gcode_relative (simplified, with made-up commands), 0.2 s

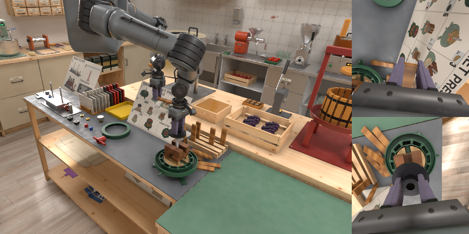R 352 -153 236, 0 1 -100, -70 -71 -1, 35. L 261 200 251, 0 0 -100, 56 83 0, 29. Base. Camera 226 -1131 817, 10 88 -46, 99 -9 5

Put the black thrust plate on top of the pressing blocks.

T1 G91 G1 X1.6 Y-0.7 Z-3.6 A0.0 B0.0 C0.0 S0.1
T2 G91 G1 X0.0 Y0.0 Z0.0 A0.0 B0.0 C0.0 S0.0
